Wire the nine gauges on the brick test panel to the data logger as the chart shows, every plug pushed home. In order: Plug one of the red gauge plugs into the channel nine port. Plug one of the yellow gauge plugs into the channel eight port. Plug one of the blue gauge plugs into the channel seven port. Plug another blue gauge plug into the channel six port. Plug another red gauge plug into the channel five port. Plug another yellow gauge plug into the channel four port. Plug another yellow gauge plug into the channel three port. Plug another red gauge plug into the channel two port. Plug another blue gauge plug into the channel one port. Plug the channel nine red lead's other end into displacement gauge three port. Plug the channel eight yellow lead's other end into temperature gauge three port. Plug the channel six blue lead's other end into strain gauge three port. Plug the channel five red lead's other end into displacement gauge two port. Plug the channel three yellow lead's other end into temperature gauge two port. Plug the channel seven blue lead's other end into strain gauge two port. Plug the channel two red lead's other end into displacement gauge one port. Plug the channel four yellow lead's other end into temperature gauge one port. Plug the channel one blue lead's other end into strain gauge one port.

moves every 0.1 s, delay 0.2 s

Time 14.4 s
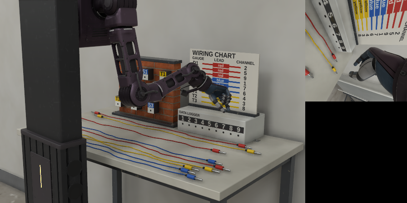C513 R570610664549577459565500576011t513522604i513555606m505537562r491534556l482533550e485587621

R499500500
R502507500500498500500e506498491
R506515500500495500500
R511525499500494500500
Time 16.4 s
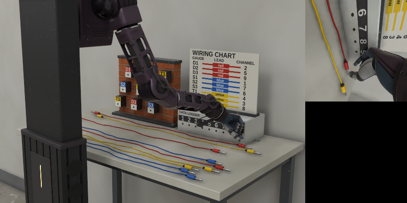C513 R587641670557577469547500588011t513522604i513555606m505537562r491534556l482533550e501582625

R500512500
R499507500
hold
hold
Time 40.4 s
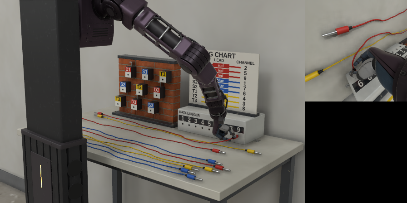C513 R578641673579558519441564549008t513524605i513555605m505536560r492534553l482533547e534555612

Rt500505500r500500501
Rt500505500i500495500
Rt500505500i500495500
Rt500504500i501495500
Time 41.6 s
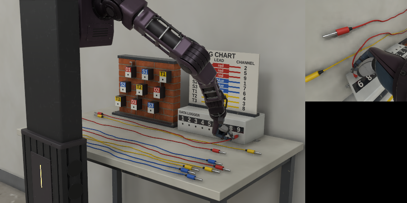C513 R578641673579558519441564549000t513533604i514546606m505536560r492534554l482533549e534555612

Rt500509497r500500498l500500498
R500500501m500501499
R502499504r500501499l500501499
R505499507
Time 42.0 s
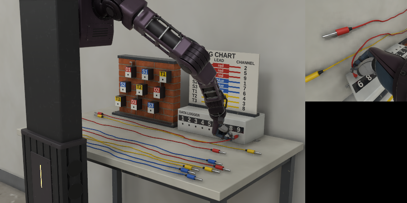C513 R578641673579558519441564549000t513533605i515544606m505536557r492533552l483533547e534555612

R507499509t501510497
R509499511t501511496i501490496
R510499513t501512496i501489496
R511498515t501514495i502487495r500501499
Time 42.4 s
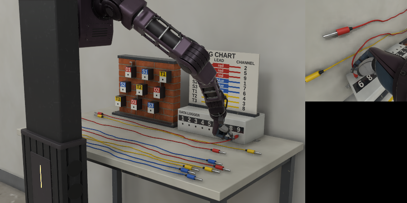C513 R578641673579559518441564548000t513533605i514545606m505537557r492534551l482534546e534555613

R510499514t500515495i503484494m500500499l500500499
R509497513t498515494i502485493
R506497512t497515494i500484493r499500499
Rt497515493m500500499r499500499l500500499
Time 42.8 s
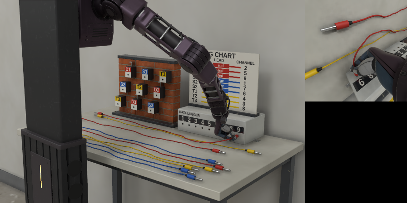C513 R581642675579559518440564548000t517535605i516544606m505537556r492535550l482534546e535555617

Rt496516493i497484492m500500498r500501498
R502497509t496517493i499481491l500501499
hold
R503495510
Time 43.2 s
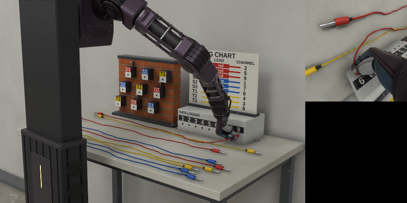C513 R582642676579559518441565548000t518537604i517544606m505537555r491535549l482534544e535555618

R505495511t498517492i502481491m500501499r500500499l500500499
hold
R505495511
hold
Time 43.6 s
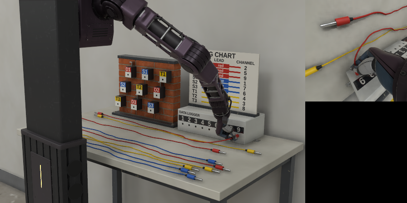C513 R582642676579559518440565548000t517538604i515544606m505537554r492536548l482535544e535555619

hold
R505495512
R507496513
hold
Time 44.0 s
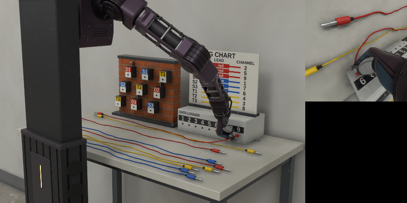C513 R582642676578559518440565548000t517539603i514543605m505538553r492536547l482535543e535555619

hold
hold
R500497504
R497499499t496508496i502487494m500499502r500500501l500500501
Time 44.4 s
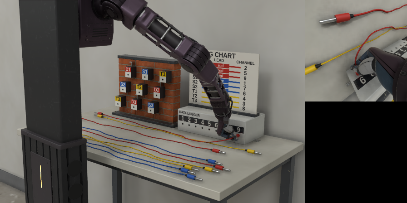C513 R583642677579559518440565548000t518539603i514544606m505538553r492536547l482535543e535555621

R497499498t495494500i500501499m500498506r500498505l500499503
Rt495485501i499511500m500500506l501498506
R498498500t495485501i499512500r500499506
Ri499511500m500501503
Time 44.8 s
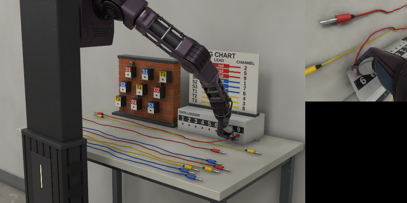C513 R583643677579559519441564548000t517537603i514544605m505537555r492535549l481535544e535555619

Ri499505500r500500502
Ri500501500r500500502l500500501
Rm500499501
hold
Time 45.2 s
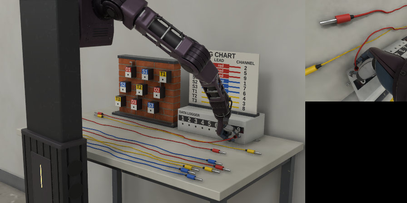C513 R583642676579558519441564549011t513523604i513557605m505538561r492534554l482533549e535555619

hold
Rm500500501
R498499499
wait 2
R499499501
hold
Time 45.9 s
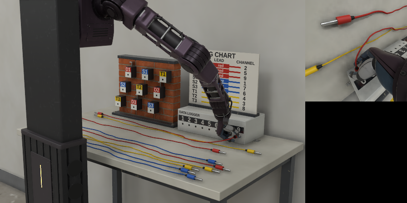C513 R583642676579558519441564549012t512522604i513556605m506537562r492534556l482533550e535555618

R497498500
R494496499
R490493498
R487491498
R485489496
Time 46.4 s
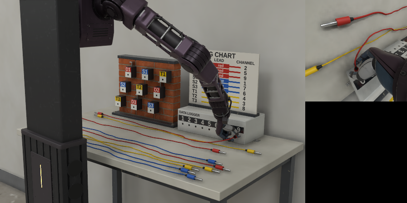C513 R582641676579558519441564548012t512522604i513556605m506537562r492534556l482533550e535555617

R484488494
R484488492503506500500
R486488490508516501500
R491488487512524501500
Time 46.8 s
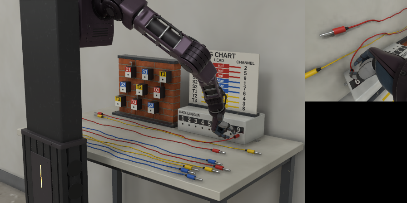C513 R576638674579558519441564549012t512522604i513556605m506537562r492534556l482533550e534554611

R497488485514527501500
R502490484514528500500
R507492484515528500500
R510495485515529501500
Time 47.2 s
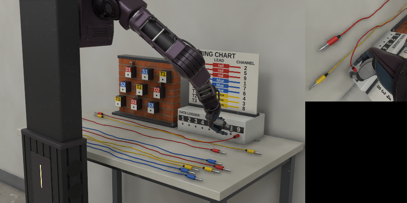C513 R574633668581559503458554573012t512522604i513556605m506537562r492534556l482533550e529557601

R513497486515529501500
R515499487514529501500
R516500488514528500500
R517501489514528500500
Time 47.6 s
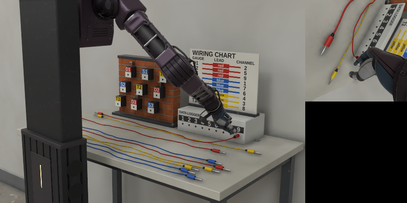C513 R578631662577562484490536593012t512522604i513556605m506537562r492534556l482533550e521562596

R517502490514528500500
R518504491514528501500
R518507493514528501500
R517509497514528501500
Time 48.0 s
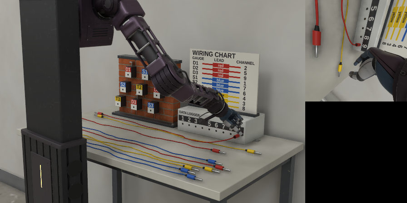C513 R585632657567567469525519595012t512522604i513556605m506537562r492534556l482533550e513570600

R514510501514528500500
R509508504511523500500
R503505504506513500500
R500501503
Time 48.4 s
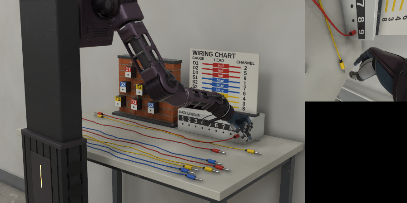C513 R591636655553575460558502581012t512522604i513556605m506537562r492534556l482533550e508577611

hold
hold
hold
hold
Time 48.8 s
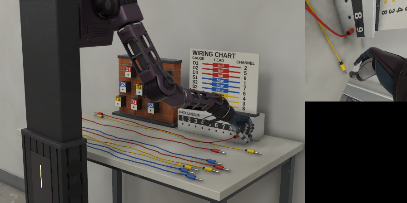C513 R592637655549577459564500577012t512522604i513556605m506537562r492534556l482533550e506579616

R500499503
hold
hold
hold
R502508498
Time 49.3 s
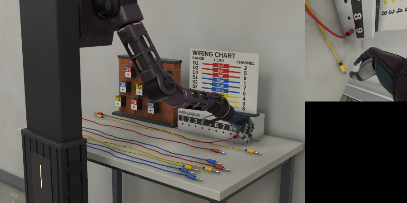C513 R592637656550577459563500577012t512522604i513556605m506537562r492534556l482533550e506579617

R505517496
R505522496
R504520498
R501517500
R500513500
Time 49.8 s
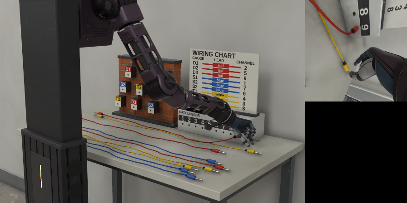C513 R593642655550576459563500577012t512522604i513556605m506537562r492534556l482533550e508579620

R499507500
hold
hold
Rt500505500i500496500
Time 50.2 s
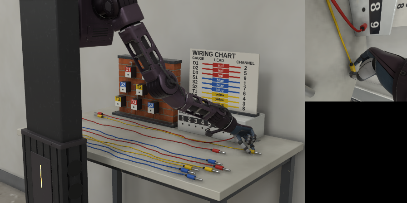C513 R594647654550577459563500577012t512522604i513556605m506537562r492534556l482533550e509579624

hold
Rt500505500i500495500
Rt500504500i500495500
Rt500504500i500495500
